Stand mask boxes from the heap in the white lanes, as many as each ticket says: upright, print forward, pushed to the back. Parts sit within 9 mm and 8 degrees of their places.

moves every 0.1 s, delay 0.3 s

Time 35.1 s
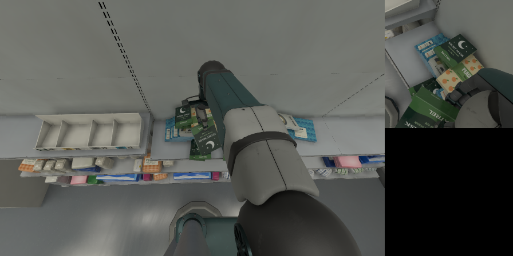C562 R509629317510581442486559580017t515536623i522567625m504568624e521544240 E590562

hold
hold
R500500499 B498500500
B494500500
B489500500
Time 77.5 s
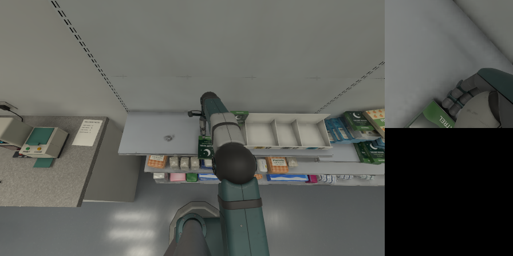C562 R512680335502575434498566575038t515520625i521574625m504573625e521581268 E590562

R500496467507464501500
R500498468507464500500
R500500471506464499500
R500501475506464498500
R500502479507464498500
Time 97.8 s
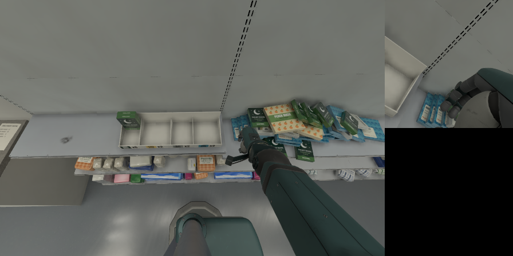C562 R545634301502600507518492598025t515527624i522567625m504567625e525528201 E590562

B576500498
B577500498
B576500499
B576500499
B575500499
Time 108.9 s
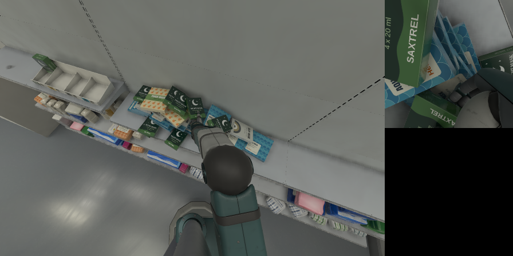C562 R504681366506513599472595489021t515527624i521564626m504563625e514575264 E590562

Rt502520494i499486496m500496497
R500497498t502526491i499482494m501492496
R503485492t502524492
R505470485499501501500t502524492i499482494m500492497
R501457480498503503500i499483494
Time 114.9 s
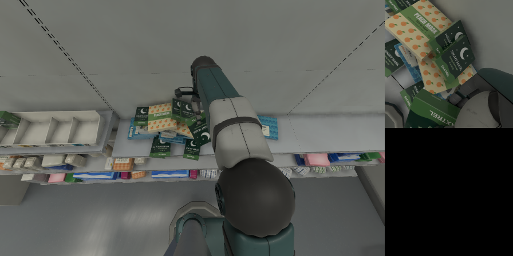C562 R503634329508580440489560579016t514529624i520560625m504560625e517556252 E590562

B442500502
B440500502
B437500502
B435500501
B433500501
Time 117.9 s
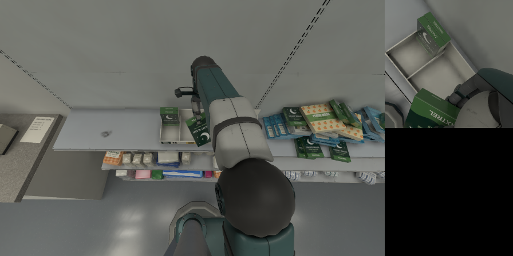C562 R503634329509580440489560579016t515529624i521560625m504560625e514555252 E590562

B444500502
B447500502
B450500501
B453500501
B455500501
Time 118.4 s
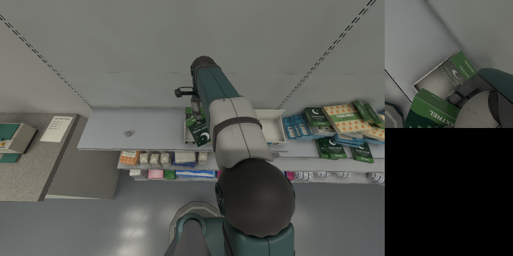C562 R503634329509580440489560579016t515529624i521560625m504560625e515555252 E590562

B458500501
B461500501
B465500501
B468500501
B472500500
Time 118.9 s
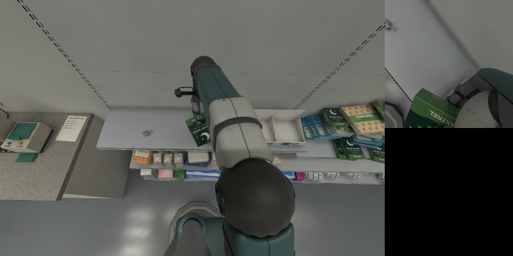C562 R503634329509580440489560579016t515529624i521560625m504560625e518555252 E590562

B475500500
B479500500
B482500500
B486500500
B489500500
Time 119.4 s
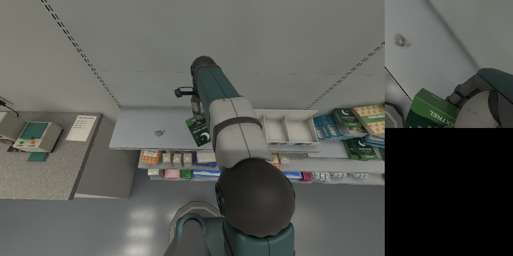C562 R503634329509580440489560579016t515529624i521560625m504560625e518555252 E590562

B493500500
hold
hold
hold
hold
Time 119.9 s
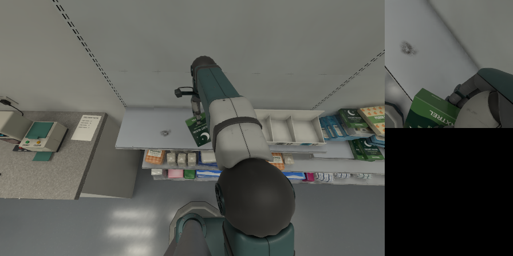C562 R503634329509580440489560579016t515529624i521560625m504560625e518556252 E590562

hold
R501514500499506500500
R503530500498512500500t504521493i500486494m500496498
R505542499497517499500t504519494i500487495m500497499
R505549500497520499500t503517495i499489496
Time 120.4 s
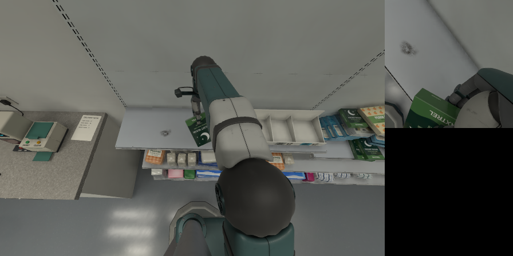C562 R503634329508580440490560579016t515529624i521560625m504560625e518556252 E590562

R504553499497522499500t503516495
R504554499497522498500i499490496
R505553502497519499500
R505550506498514499500t503515496
R506542512500508499500
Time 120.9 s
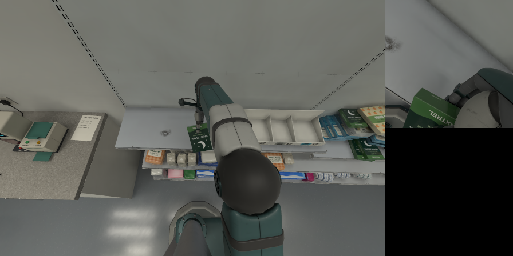C562 R504660329487576436518565574017t515529624i521560625m504560625e519566260 E590562

R507533515501504500500
R506526513
R503520509500501500500
R501512505i499490497m500493497
hold
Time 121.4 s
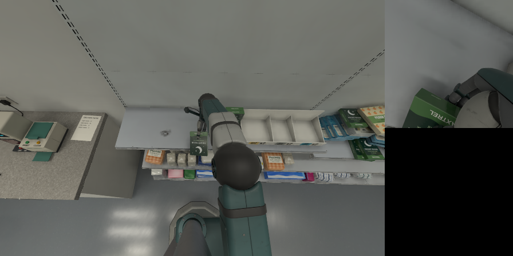C562 R507681333476575438533566567017t515529624i522561625m504561626e520580267 E590562

R499502500
Rt508515497m500491496
Rt506512498i499492498m500493497
R499501502t502504499i500497499m500498499
R500501504502501500500t500499500i500501500m500501500
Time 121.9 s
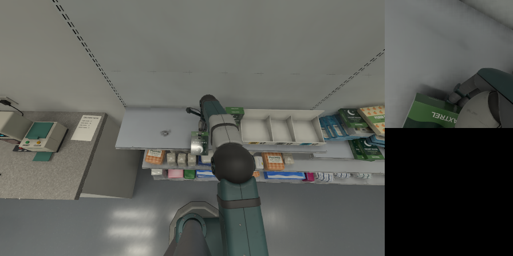C562 R508687336476574437533567566020t512528624i522561625m504564627e521587270 E590562

R501502507t500498500i500504500m500504500
R503502509t500497500i500505500m500505500
R504501511501501500500t502494499i500510499m501510498
R504499511t503494499i499510499m501507498
R503493507t502499500i499506500m500503499
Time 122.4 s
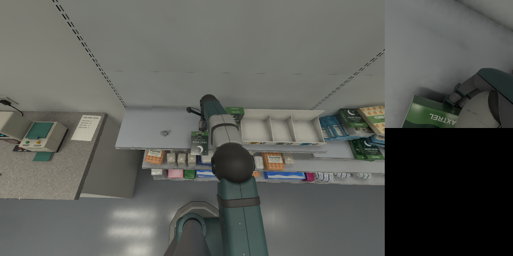C562 R509688338475575438534566567027t512523624i522565626m503567627e521590271 E590562

R501484503t501502501i499501501m500499500
R499475498500498500500i500498501
R498470493501493501500i500498500
R497476484503481501500
R495486476505469502500
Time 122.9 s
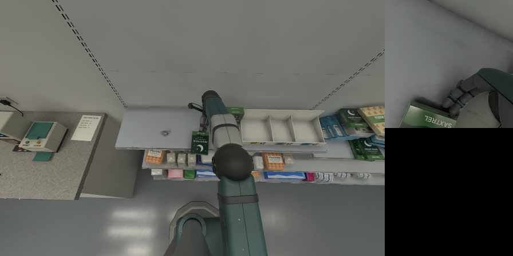C562 R510683342475575439534566567039t515520624i521574626m504573626e522590271 E590562

R495493472506463502500
R495496472506462501500
R495498473506462500500
R495499474506461499500
R496500477506461499500
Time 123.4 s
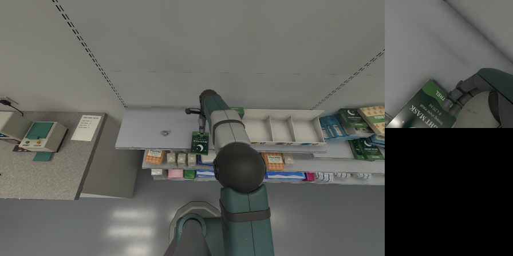C562 R509675333499579439502561579036t515521625i521572625m504572625e520573264 E590562

R496501479506461498500
R497503482507462497500
R497504484507462496500
R497504485507462495500
R498503485507462495500
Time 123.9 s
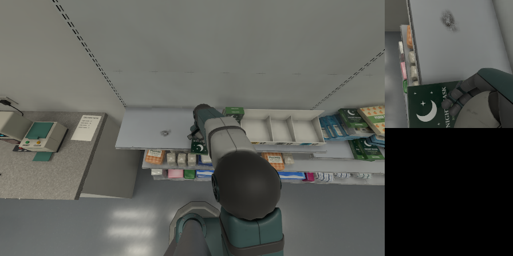C562 R508675321538585463447553566036t515521625i521572625m504572625e517560255 E590562

R500504484507462494500
R502505484508463493500
R505505485508463492500
R508505485508463491500
R508506485509463490500
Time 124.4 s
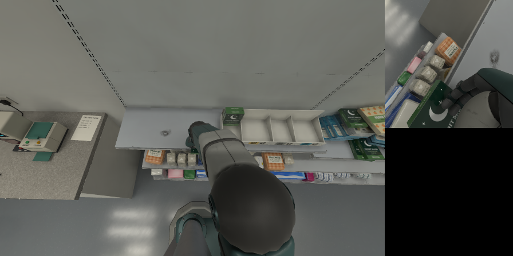C562 R508677314556582510418553523036t515521625i521572625m504572625e515552248 E590562

R506506485510464489500
R504509486509464488500
R503511488509464487500
R502513490510465486500
R501515491510465485500
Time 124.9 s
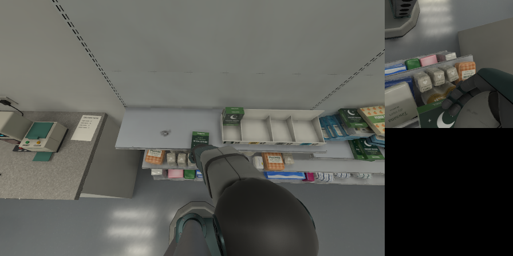C562 R511680307541565564432569474036t515521625i521572625m504572625e515547243 E590562

R499515492510467485500
R497515494510470486500
R496517498508476488500
R495517503505483491500
R497511503502491495500
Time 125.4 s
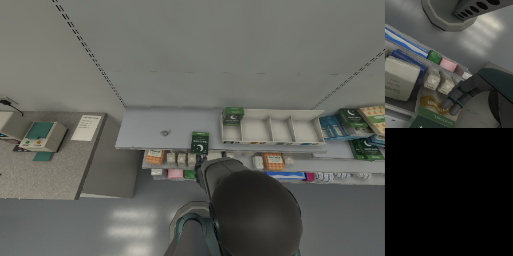C562 R510686304509545589472587459036t515521625i521572625m504572625e514551247 E590562

hold
hold
hold
R499499509
R499499517501501500500
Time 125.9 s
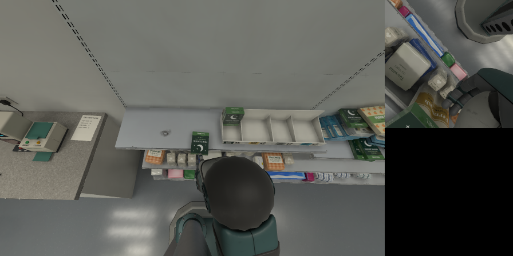C562 R507692304490538592496592462036t515521625i521572625m504572625e513558253 E590562

R500499519
R501499518501501500500
R502499517500502500500
R502499515
R501500509
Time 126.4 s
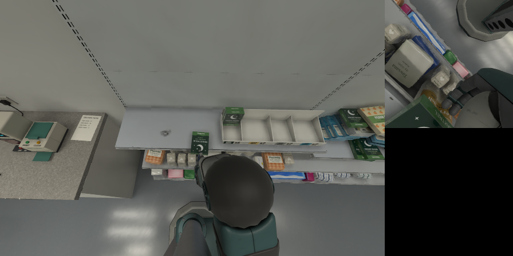C562 R507692311490537592495593462036t515521625i521572625m504572625e514559254 E590562

hold
hold
hold
hold
Rt500506500i500495500m500495500
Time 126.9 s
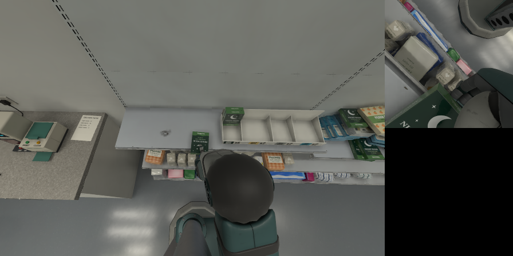C562 R508692316492537592494592462036t515521625i521572625m504572625e514560255 E590562

hold
Rt500505500i500495500m500494500
Rt500505500i500495500m500499500
Rt500505500i500495500
Rt500505500i500494500
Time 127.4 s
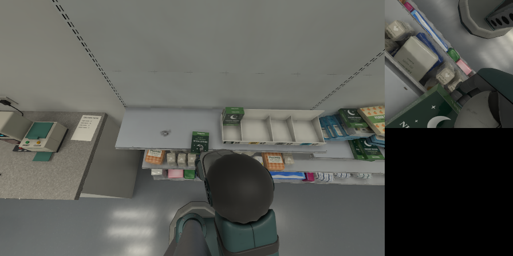C562 R508692316492537592494592462026t515526625i521567625m504568626e514560255 E590562

Rt500504499i500496499m500497499
Rt501514496i499490497m500494498
Rt502523491i499485494m500491497
Rt503525490i499483494m500491497
R500497499499501500500t503525490i499482493m501490497
R499483498492503500500
R499469496485506501500
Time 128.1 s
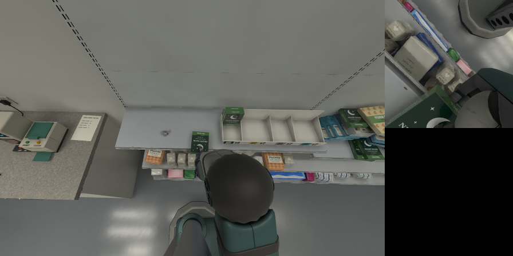C562 R508692316492537593494593463019t515531624i521564625m504566625e514560255 E590562

R498467498482516505500i500483494m500492497
R498472501483527508500
R499477505484534508500
R500480507485536507500
R501481507487537506500
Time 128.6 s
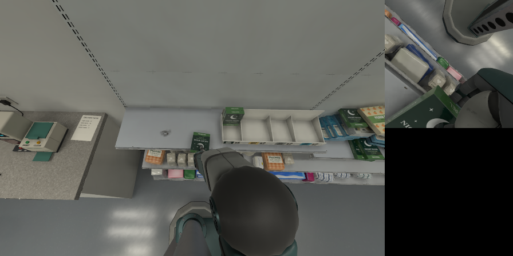C562 R507682315501553585486584448017t515532624i520562625m505564625e515551247 E590562

R500482506489537505500
R499483506492538504500
R497483506495539504500
R496483505498539504500
R495483505499539504500
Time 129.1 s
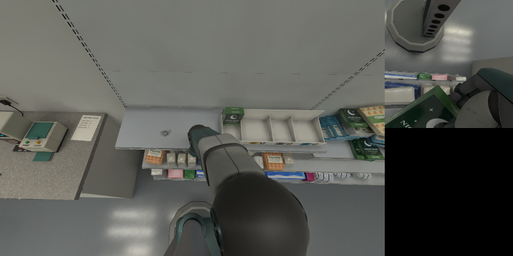C562 R509671316544575549437565456017t515532624i521562625m504564625e515550246 E590562

R496483505499539504500
R497484505500539504500
R499484505501538505500
R501484504503538505500
R502484504508537507500
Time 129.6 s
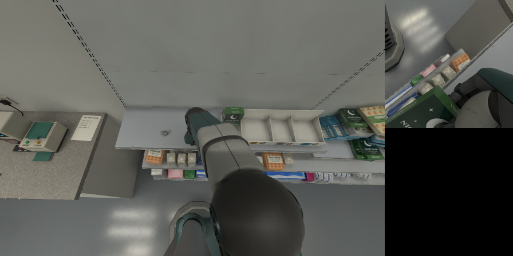C562 R508663317558580510419558503017t515531624i521562625m504564625e515550246 E590562

R502484503512535509500
R503485501515534511500
R503485500518532513500
R503485499519531515500
R503486499518530517500
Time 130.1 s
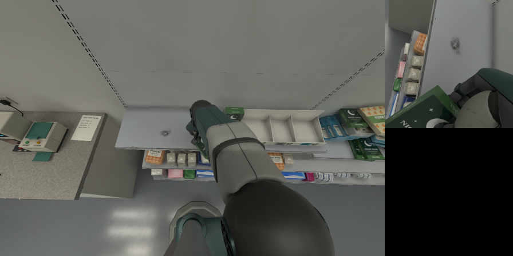C562 R507654319541589482439542567017t515531624i521562625m504564625e519543238 E590562

R504487499517527518500
R504488499515523517500
R502493499509514511500
R501497500
hold
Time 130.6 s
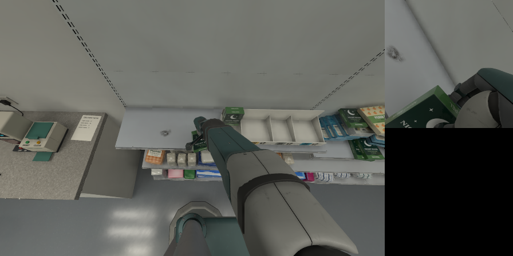C562 R508647320506600501480501598017t515531624i521562625m504564625e522535225 E590562

hold
R515502507504502499500
R530503514508504499500
R542504519510506498500
R550505523512507497500
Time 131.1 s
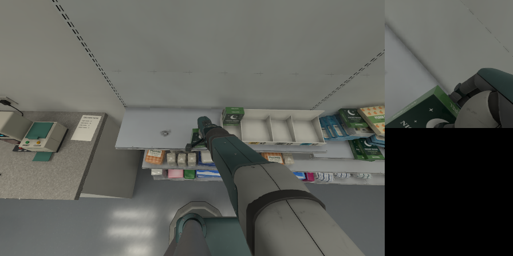C562 R508646320499600505489495599017t515531624i521562625m504564625e523535224 E590562

R554505524513507496500
R553505524513507495500t504525490
R549504522512506495500
R544504520510505495500
R536503516508504495500
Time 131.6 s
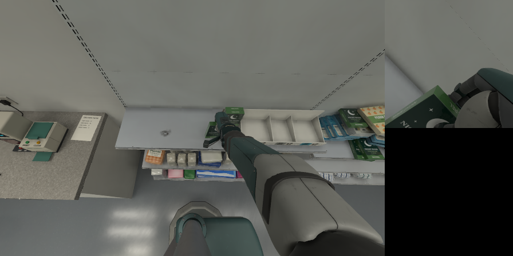C562 R530648331505597524499476597017t515531624i521562625m504564625e529538232 E590562

R527502512507503496500
R516501506
hold
hold
hold
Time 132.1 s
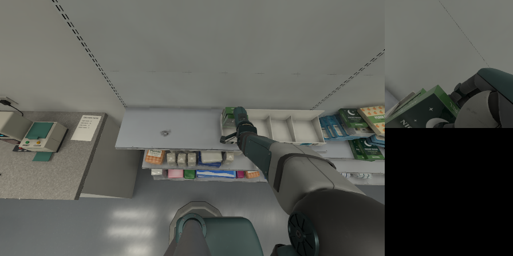C562 R551650342516590540505459591017t516532624i521562625m504564625e536545241 E590562

hold
R501499499501500499500
R500501498
R500511500501500499500
R500522503
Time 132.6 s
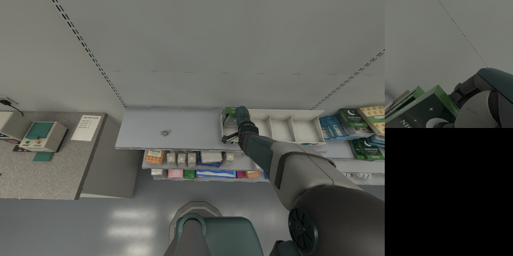C562 R552650342517590541504458591017t516532624i521562625m504564625e536545241 E590562

R500529506
R500530508500500500500
R500524509
R500517508
R500509505
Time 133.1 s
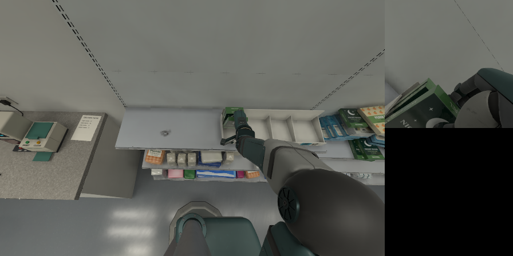C562 R552660344517589541504458590017t516532624i521562625m504564625e537550246 E590562

hold
hold
Rt502519494i499487496m500494498
Rt501507498i500496499m500498499
Rt500499500i500501500m500501500
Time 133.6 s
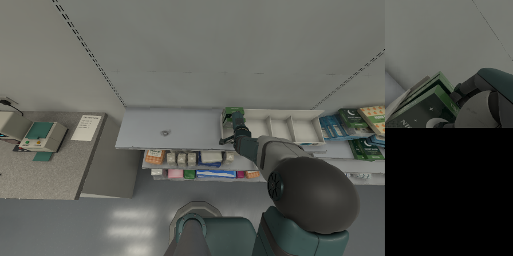C562 R553667347517589541504457590017t516532624i521563625m504564625e538557253 E590562

Rt500497500i500503500m500503500
hold
Rm500502500
R500498500
R500491499502502503500
R500484499504504506500
R500482499508503504500
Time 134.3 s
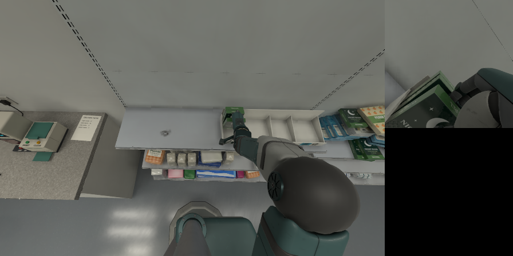C562 R553667347517589542504457590023t515528624i521566625m504567625e538557252 E590562

R499485499510501501500t500499500m500499500
R499492501
R500498503502500500500t500499500
R501500505i500501500
R500500505
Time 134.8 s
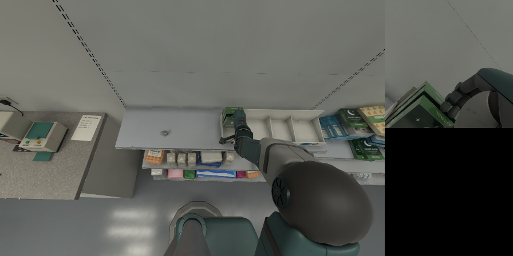C562 R552659347514585551509448585024t515528624i521566625m504567625e538554250 E590562

R499495495499500500500
R498488481498500500500
R500481469493501502500
R503476461487503504500
R506472457483504506500
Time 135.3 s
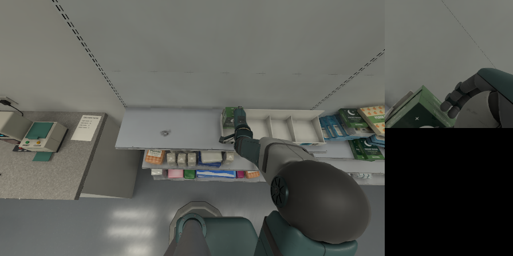C562 R552658346514585551509448585025t515527624i521567625m504567625e537551247 E590562

R507470456480505507500
R507470455479505507500
R508471457480505507500
R507474461482505506500
R507479468485505505500
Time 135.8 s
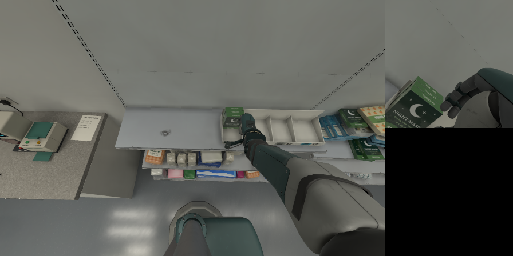C562 R554646327509595529517470594025t515527624i521567625m504567625e535537228 E590562

R504488482491503503500
R502495494496501501500
hold
R501500500
hold
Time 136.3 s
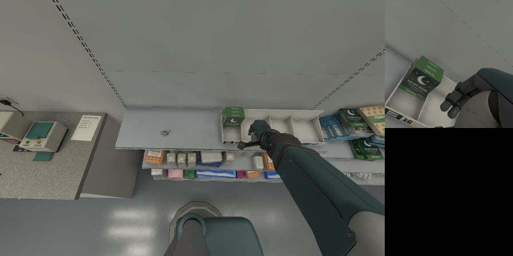C562 R556634308500600502527498596025t515527624i521567625m504567625e533530210 E590562

hold
hold
R500500500
hold
hold
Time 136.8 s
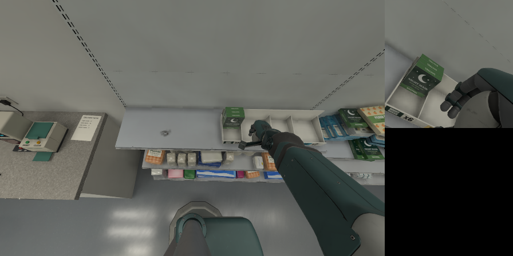C562 R556634307500600501527499596025t515527624i521567625m504567625e533530210 E590562

R501500499 B501500501
B504500501
B508500500
B512500500
B516500500
B520500500
B525500499
